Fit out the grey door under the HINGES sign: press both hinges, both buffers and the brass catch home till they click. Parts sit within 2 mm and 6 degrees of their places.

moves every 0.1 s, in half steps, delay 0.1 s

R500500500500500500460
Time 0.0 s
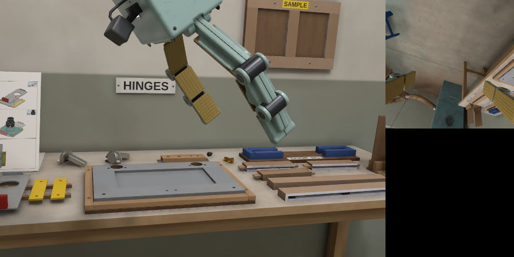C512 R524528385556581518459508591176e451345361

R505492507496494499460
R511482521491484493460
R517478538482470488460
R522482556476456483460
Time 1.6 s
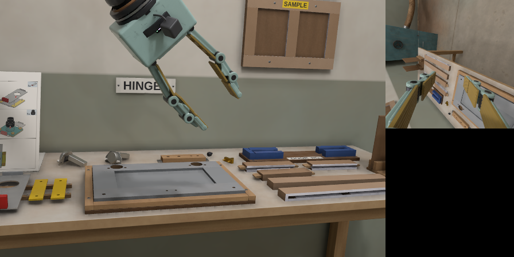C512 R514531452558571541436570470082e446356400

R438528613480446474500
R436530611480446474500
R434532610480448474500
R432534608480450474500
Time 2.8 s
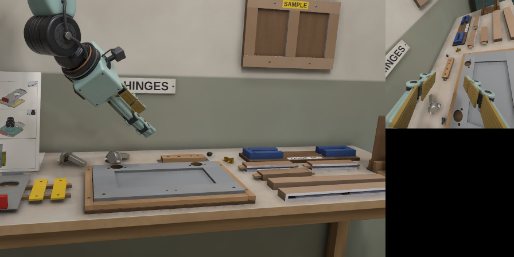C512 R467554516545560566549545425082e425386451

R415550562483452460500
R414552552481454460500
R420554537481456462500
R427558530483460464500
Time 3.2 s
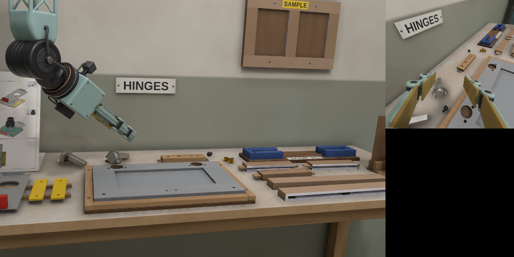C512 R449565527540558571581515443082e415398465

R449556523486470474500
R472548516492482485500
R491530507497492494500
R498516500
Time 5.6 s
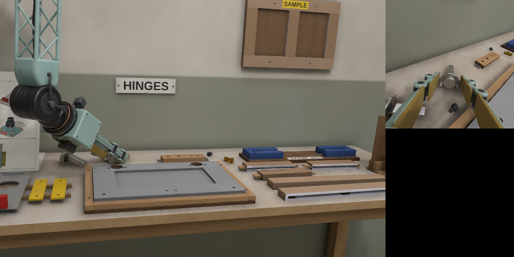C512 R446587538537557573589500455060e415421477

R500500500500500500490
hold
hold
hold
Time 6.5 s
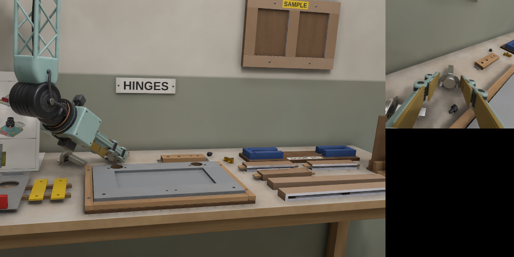C512 R446583538537557573589500454060e414415475

R518446465498532500500
R531454441498550500500
R544466418500562498500
R553478398499566496500
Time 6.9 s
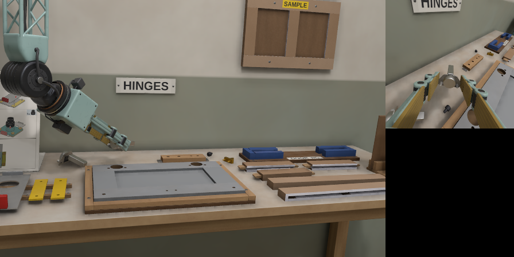C512 R451572529553558562575502434060e404404471

R558490387497568496500
R559502385497568496500
R556514394496566497500
R550526407496566497500
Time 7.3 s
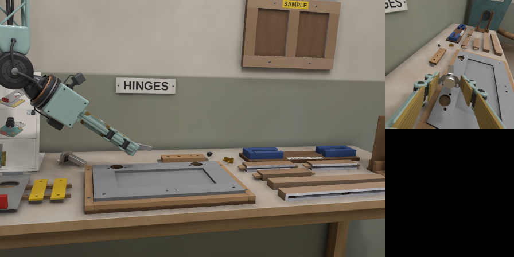C512 R463571506574558533539502408060e399404472

R535534429497558496500
R520540453498546498500
R509538475498526498500
R503530490
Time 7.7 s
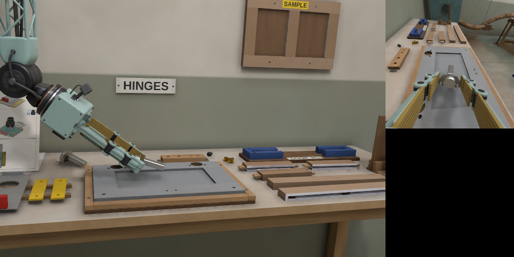C512 R470579493582558501502500400060e399413477

R499520496500502500500
R500512500
R500506500
R500502500
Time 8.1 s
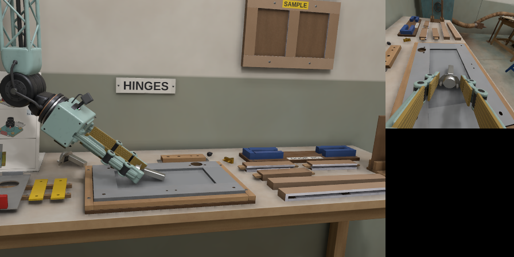C512 R470582493582558501501500400060e399416478

hold
hold
R500500500500500500517
hold
hold
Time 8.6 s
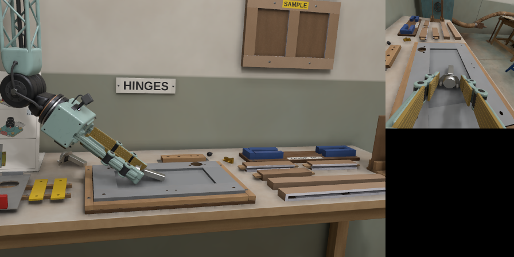C512 R470582493582557501501500400069e399416478

hold
hold
hold
R496492501
R488478502
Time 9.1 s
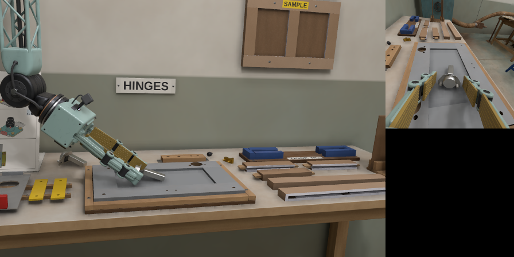C512 R470581493582558501501500400077e399416478

R480462503500496500500
R476450501500488500500
R484452500500476500500
R494466501500462500500
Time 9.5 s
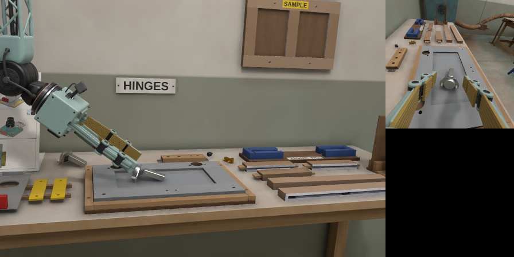C512 R466572493581558509510500401077e396406474

R504482501500452500500
R506488503500448500500
R508490501500448500500
R510492503500448500500
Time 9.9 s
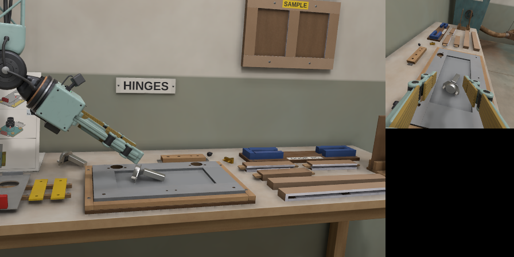C512 R467568493572558539549499413077e406402469

R510494503502448500500
R512494502502448502500
R514494500502450502500
R516494500502450502500
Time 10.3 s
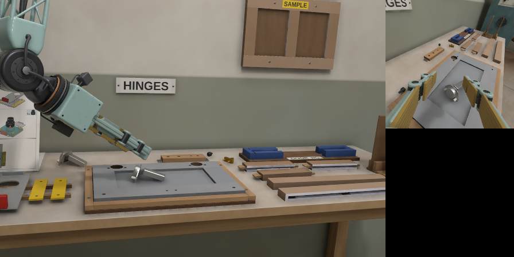C512 R469567494556558559573499431077e429401462

R516496502502450502500
R518496502502452502500
R518496500503452504500
R518496500503448504500
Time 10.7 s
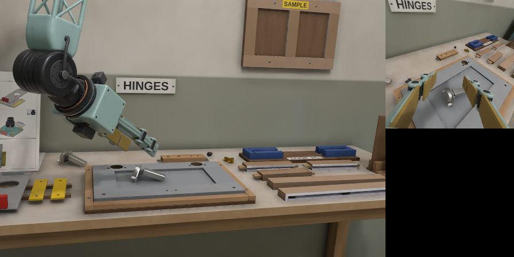C512 R472566494532558575593499462077e453401448

R520496499503446504500
R522496499503446504500
R522498499503448504500
R522500497502448502500
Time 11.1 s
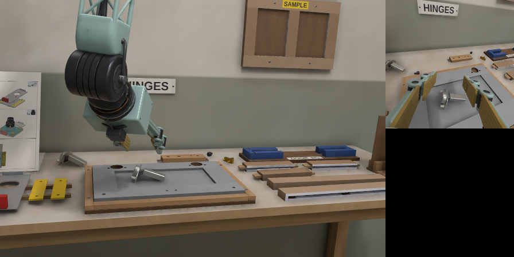C512 R475565495506557582600499493077e474399429

R522502497500448502500
R522502497500450502500
R524502499500450502500
R522502499500452502500
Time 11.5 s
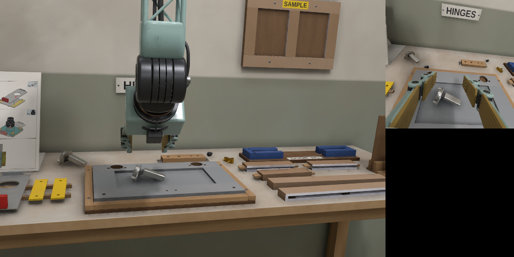C512 R479565494477557579596500528077e485400418

R522504499500452502500
R520504499500452500500
R520508499500450500500
R516506500502448500500
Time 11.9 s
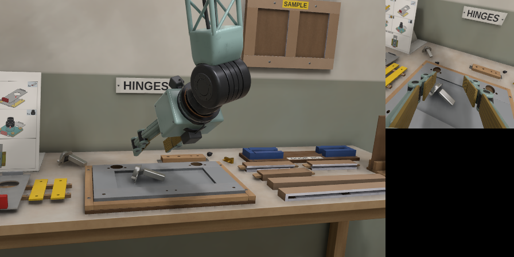C512 R483566494451557566580500560077e492407415

R514508498500448500500
R512508498500450500500
R510510499500450500500
R508512499502450502500
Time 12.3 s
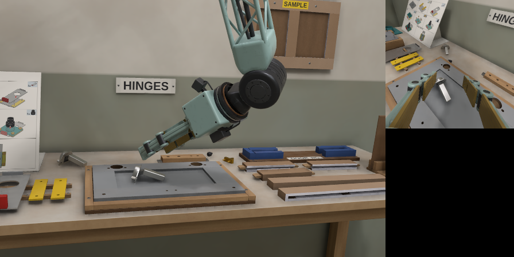C512 R486568494430557542552501586077e495419421

R506512499502448502500
R504514499502448502500
R500516500500448500500
R492530499500454500500
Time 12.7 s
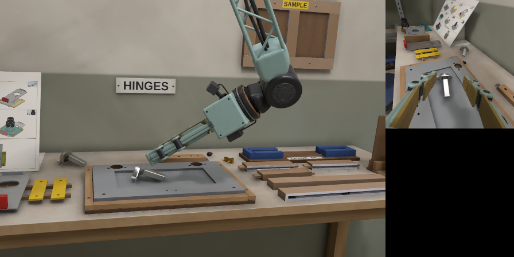C512 R488571493419557509511501599077e495435432

R480546501502466502500
R474552501502482502500
R474544499502494502500
R482526500
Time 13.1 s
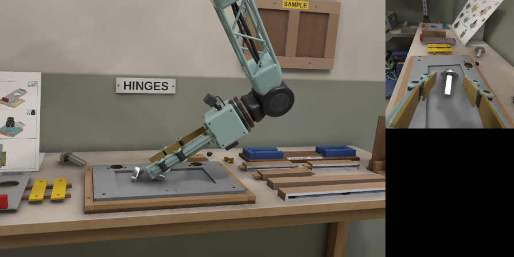C512 R483581493417556499499500600077e493447439

R494512501
hold
hold
R498500500
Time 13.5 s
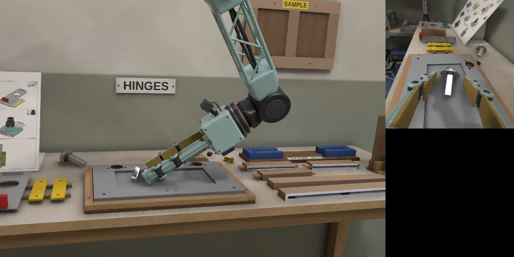C512 R483581493417556500499500600077e493447439

R496502501
R496504501498500498460
R498504500498500498460
R500502500500500500460
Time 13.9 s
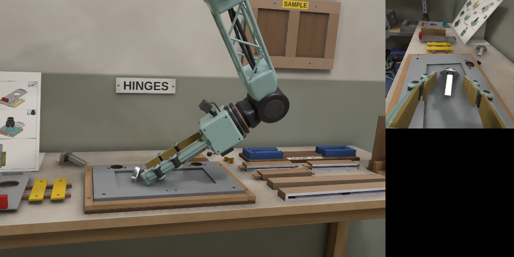C512 R482582493418557499499501600068e493447440

R500500500500500500460
R500500500500500500460
R500500500500500500460
R500500500500500500467
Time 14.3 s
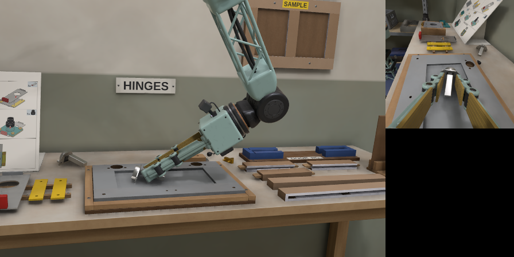C512 R483582493418557499499501600017e493447440

R500500500
hold
hold
R500498500
R500486500
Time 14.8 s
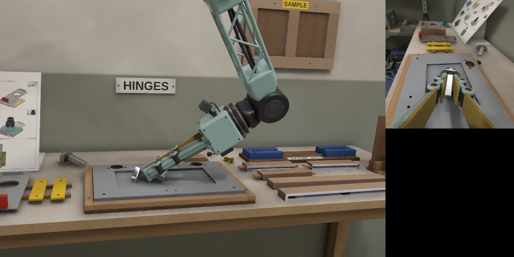C512 R483582493418557499499501600017e493447440

R500470500502502498500
R500450502507506493500
R503438506512512486500
R503438510515518480500
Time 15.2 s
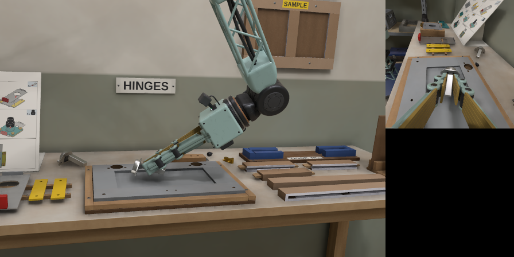C512 R482575494420559504503497600017e491434436

R504446512517520474500
R504452514516522468500
R506454517515522464500
R507458521513520460500
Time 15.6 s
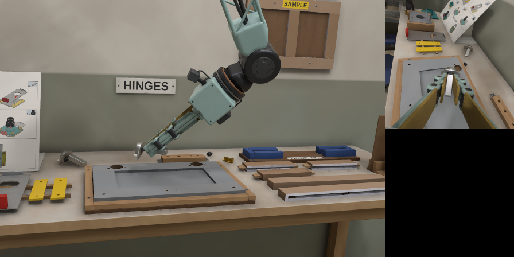C512 R483564496435572524516482597017e482406427

R507460525512518454500
R506464527509516448500
R506466533505514443500
R507474537500512439500
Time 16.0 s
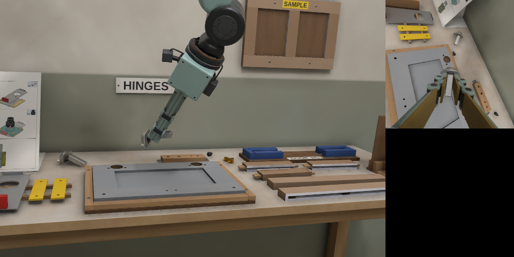C512 R485555503471587540520465591017e464383423

R507482539496508438500
R507490537494508438500
R506498533490506443500
R506504529489504449500
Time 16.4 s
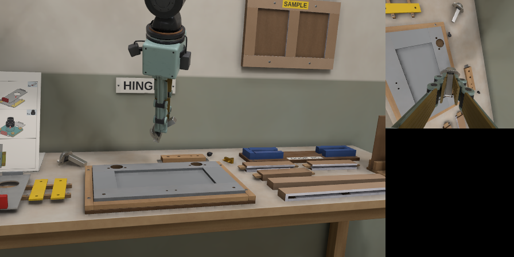C512 R486553509506592539510461591017e443373429

R506508529488502455500
R504516528486502455500
R504524532479504450500
R503534534473506445500
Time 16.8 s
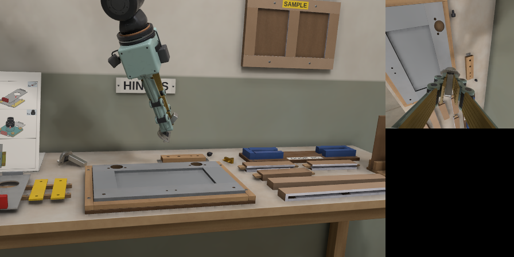C512 R488555514536588530500468595017e430378442

R502542528468508444500
R501546526470508443500
R499554522473508451500
R498562516477508461500
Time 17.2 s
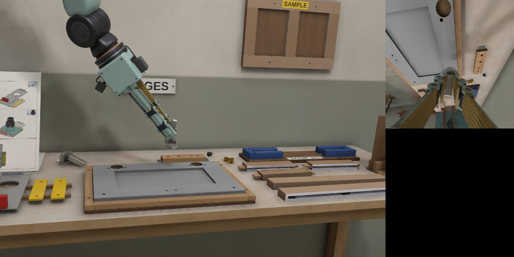C512 R489563519567574510497490599017e415398464

R498556512485504476500
R499544508494500489500
R499530504499500496500
R501522504
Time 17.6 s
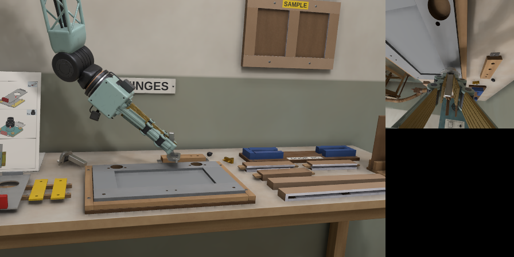C512 R489573520578563500500500600017e411412474

R500512502500498502500
R500504502
hold
hold
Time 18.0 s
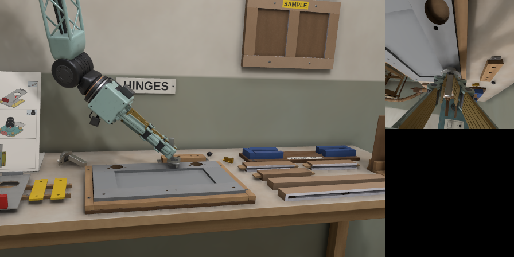C512 R489575521578563501499500600017e412413474

hold
R500502500500502500523
hold
hold
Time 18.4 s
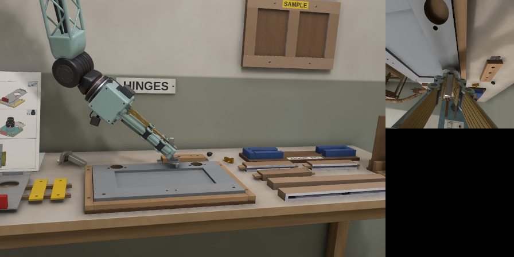C512 R489575520577563500500500600021e412414475

hold
hold
hold
R498498500
R492484501
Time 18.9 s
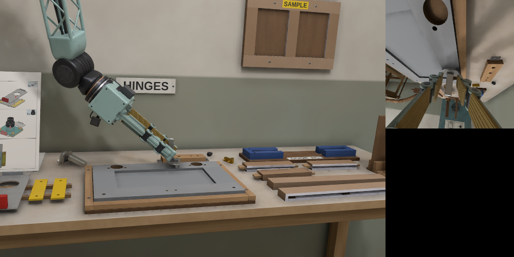C512 R489575521577563500500500600040e412414474

R484468500
R473446492503502506500
R465438478508506513500
R460440455518512526500
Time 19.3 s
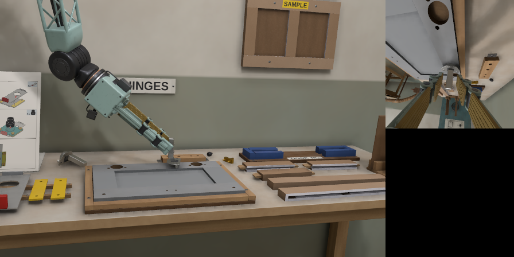C512 R485567520576565501500498600040e409403469

R455456433523518539500
R452468412526524547500
R446472396527528551500
R445474388527532553500
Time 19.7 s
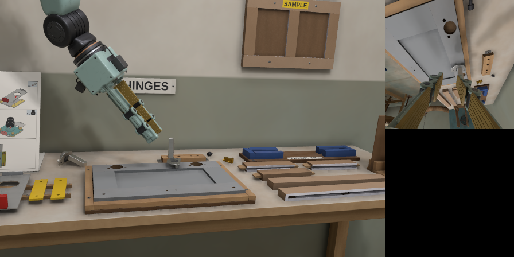C512 R473558502554584506519481596040e413379450

R449478390527536553500
R459486405527538551500
R469492419527540549500
R482496440526536541500
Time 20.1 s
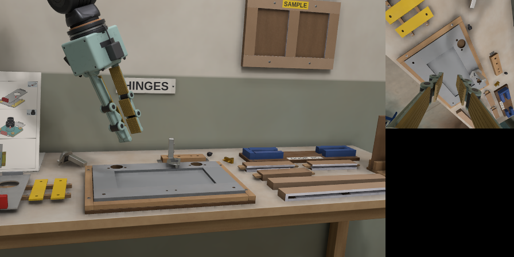C512 R465553484530594514546473584040e423363429

R493502463520530532500
R497510478518526526500
R502514488517524524500
R512512502524526527500
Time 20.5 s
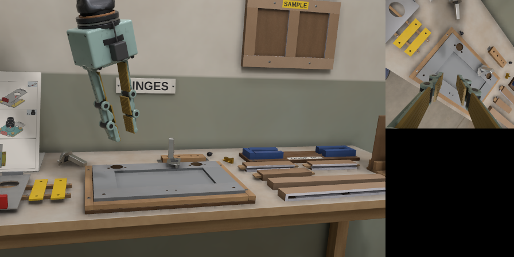C512 R465552478512596526571473566040e432361420

R527510523533534532500
R545512547539538535500
R558512569543538533500
R568514590545538532500
